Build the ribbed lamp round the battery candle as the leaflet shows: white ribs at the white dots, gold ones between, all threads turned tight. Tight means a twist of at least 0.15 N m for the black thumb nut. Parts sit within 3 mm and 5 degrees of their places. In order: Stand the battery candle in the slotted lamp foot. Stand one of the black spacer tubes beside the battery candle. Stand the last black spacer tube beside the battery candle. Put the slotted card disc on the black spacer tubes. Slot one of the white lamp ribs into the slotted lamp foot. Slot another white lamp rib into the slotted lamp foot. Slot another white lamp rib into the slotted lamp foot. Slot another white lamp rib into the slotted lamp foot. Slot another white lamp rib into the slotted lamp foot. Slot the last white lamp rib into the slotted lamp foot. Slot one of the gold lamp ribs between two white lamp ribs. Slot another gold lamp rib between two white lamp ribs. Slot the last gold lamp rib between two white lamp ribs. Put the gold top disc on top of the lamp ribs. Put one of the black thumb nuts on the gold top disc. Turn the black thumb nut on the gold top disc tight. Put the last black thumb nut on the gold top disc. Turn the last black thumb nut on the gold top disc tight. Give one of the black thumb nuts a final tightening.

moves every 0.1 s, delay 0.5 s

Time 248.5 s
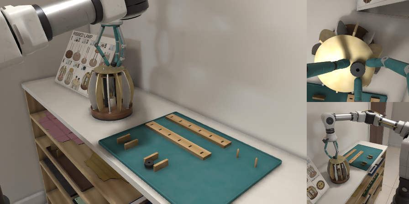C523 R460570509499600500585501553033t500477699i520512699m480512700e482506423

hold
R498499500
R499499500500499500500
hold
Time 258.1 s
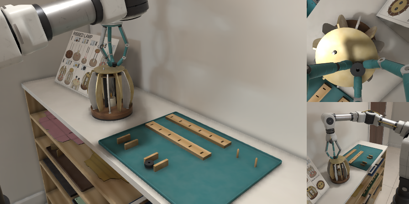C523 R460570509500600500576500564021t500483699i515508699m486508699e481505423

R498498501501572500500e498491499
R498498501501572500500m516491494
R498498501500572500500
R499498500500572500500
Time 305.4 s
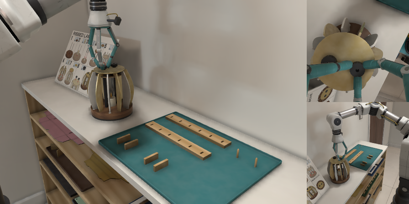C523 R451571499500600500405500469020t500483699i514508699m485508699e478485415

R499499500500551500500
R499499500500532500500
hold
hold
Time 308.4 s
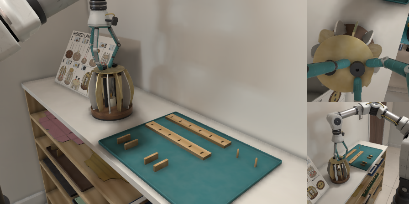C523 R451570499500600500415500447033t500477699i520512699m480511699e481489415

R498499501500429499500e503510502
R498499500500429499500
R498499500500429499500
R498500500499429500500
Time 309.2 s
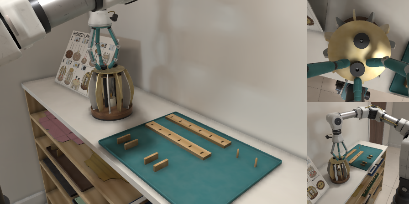C523 R451570499500600500561500421033t500477699i520512699m480511699e484497416

R499500500500429499500e501507502
R499499500500429499500
R498499500500429499500
R498499500499430500500
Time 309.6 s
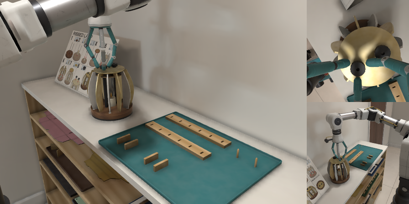C523 R451570499500600500600500493033t500477699i520512699m480511699e485501416

R498499500499440500500
R499499500499453500500
R499499501500472500500
hold
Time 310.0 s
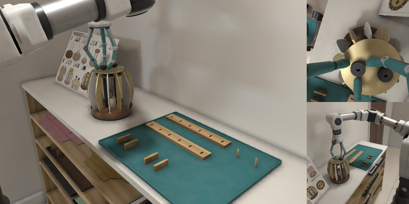C523 R451570499500600500572500570033t500477699i520512699m480511699e486504417

hold
R498499500500499500500
hold
hold
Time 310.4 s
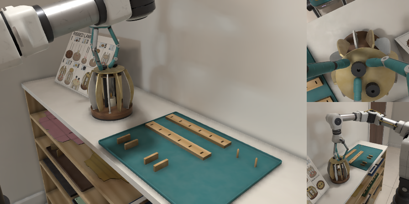C523 R451570499500600500513500599033t500477699i520512699m480511699e486506417

R498500500500502499500t500505500i496498500m504498500
R498500500500504499500
R498499500500507500500t500505500m504498500
R498499501500511500500t500503500i496498500m504498500
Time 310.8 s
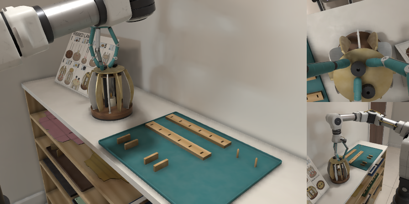C523 R451570499500600500506500600033t500477699i520512699m480511699e486506417

R498499501500521500500t500503499i497498499m503498499
R498499501500532500500t500507497i492495497m508495497
R498499500500548500500t500510496i487494495m512493495
R498499500500560500500t500509497i488495496e499492498
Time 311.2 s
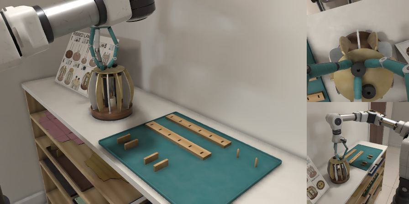C523 R451570499500600500510500599025t500482700i517510699m484509699e486506417

R498499500500568500500
R498498500500571500500i488496496m511492496
R499499500500573500500t500510497i485495495m513490495
R499498500501573500500t500511497i484494495m514489494
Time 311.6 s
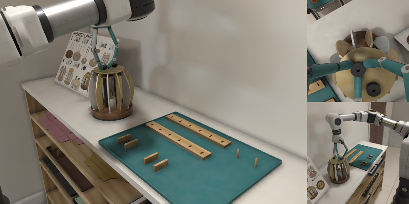C523 R451571499500600500543500590021t500484699i516508699m485509699e486505417

R499498500501573500500t500512496i483493494m515489493
R499499500500573500500e497489499
R499499500500573500500i483494494m515489494
R498498500500573500500
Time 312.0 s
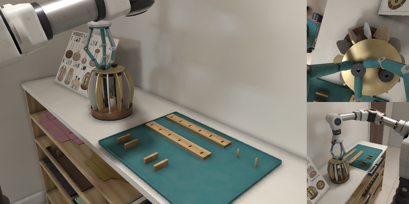C523 R451571499500600500595500530021t500484698i516508699m486509699e485502417

R498498499500573500500
R498498499500573500500
R498498499500573500500
R498499499500573500500e495487499
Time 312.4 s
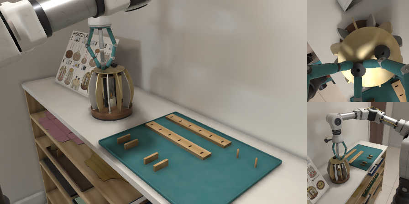C523 R451571499500600500585500448020t500484698i515508699m485508699e484499416

R498498499500573500500
R498498499500573500500
R497498500500573500500
R497499500500572500500
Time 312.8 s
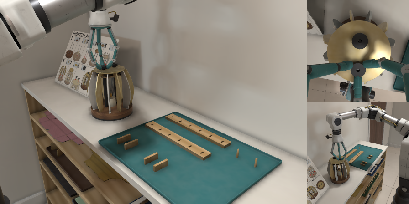C523 R451571499500600500516500401020t500484698i515508699m485508699e483495416

R497498500500572500500e491484500
R497498500500573500500
R497498500500573500500
R497499500500573500500
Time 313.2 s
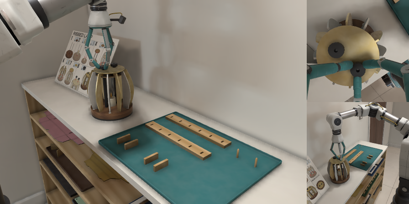C523 R451571499500600500427500431020t500484699i515508698m485508699e481490415

R497498500500573500500
R498498500500571500500
R498499500500562500500
R498498501501550500500i485495494m517490493e490486500
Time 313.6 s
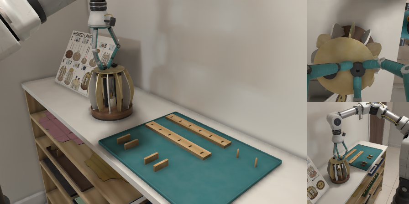C523 R451571499500600500400500499020t500484699i514508698m485508699e478484415

R498498501500532500500t500510497i487496496m515492494
R498498501500516500500t500508498i490498497m512494496
R498499501500506500500
Rt500508498i490497497
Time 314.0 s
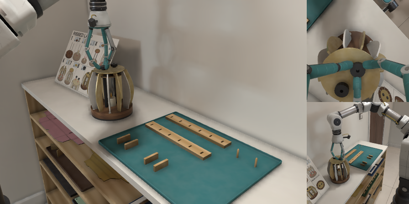C523 R451571499500600500431500573020t500484698i514508698m484508699e475479415

Rt500510497i488496496m514492495
Rt500511497i486495496m516491494
R498499500500499500500t500506498i493498498m508496497
R498499500500497500500t500499500i500501500m500501500
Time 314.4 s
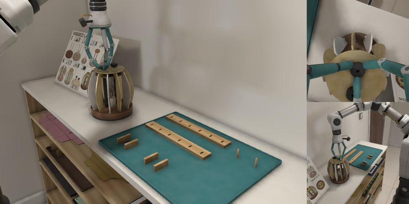C523 R451571499500600500454500589021t500483699i514509699m484508699e472476415

R498499500501492500500i501501500m499501500
R499499500500486500500t500498500i502501500m499501500
R499499501500474500500t500498500i502501500m499501500
R499499501500460500500t500498500i503501500m498501500
R499499501500447499500t500498500i502501500m498501500
